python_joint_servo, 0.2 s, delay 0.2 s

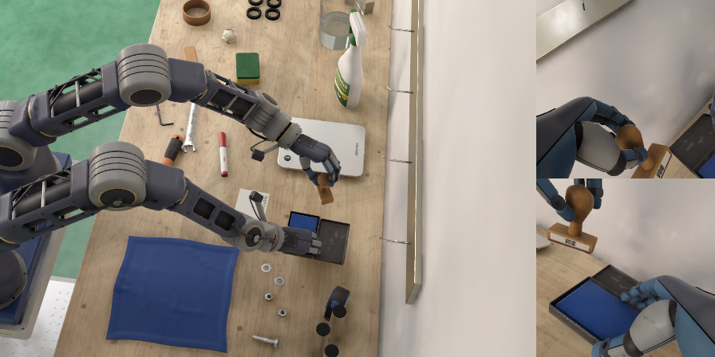R joints -14 53 0 89 -46 -13 73, 844 86 76, 8 44 -89, 100 -3 8, 63, tips 13 2 105, 17 75 107, 3 82 105, -10 82 102. L joints 5 50 -18 88 118 51 -118, 885 193 166, 42 -35 -84, -85 18 -50, 22, tips 12 -22 104, 17 -57 105, 3 -56 105, -10 -50 102. Torso joints 630. Camera 820 -809 1573, -4 57 -82, 99 12 4
right.servo_j([-0.239, 0.922, 0.008, 1.549, -0.795, -0.223, 1.267])
right.gripper.move(0.063)
right.move_thumb(0.013, 0.002, 0.105)
right.move_index(0.017, 0.075, 0.107)
right.move_middle(0.003, 0.082, 0.105)
right.move_ring(-0.010, 0.082, 0.102)
left.servo_j([0.087, 0.881, -0.312, 1.538, 2.068, 0.893, -2.065])
left.gripper.move(0.022)
left.move_thumb(0.012, -0.022, 0.104)
left.move_index(0.017, -0.057, 0.105)
left.move_middle(0.003, -0.056, 0.105)
left.move_ring(-0.010, -0.050, 0.102)
torso.move(0.630)

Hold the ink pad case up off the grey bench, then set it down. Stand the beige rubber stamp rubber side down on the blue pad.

right.servo_j([-0.164, 0.906, 0.097, 1.539, -0.943, -0.214, 1.320])
right.gripper.move(0.049)
right.move_thumb(0.013, 0.029, 0.103)
right.move_index(0.017, 0.064, 0.107)
right.move_middle(0.004, 0.070, 0.104)
right.move_ring(-0.010, 0.076, 0.103)
left.servo_j([0.103, 0.845, -0.304, 1.584, 1.894, 1.043, -2.060])
left.gripper.move(0.007)
left.move_thumb(0.015, -0.048, 0.095)
left.move_index(0.017, -0.040, 0.100)
left.move_middle(0.004, -0.048, 0.102)
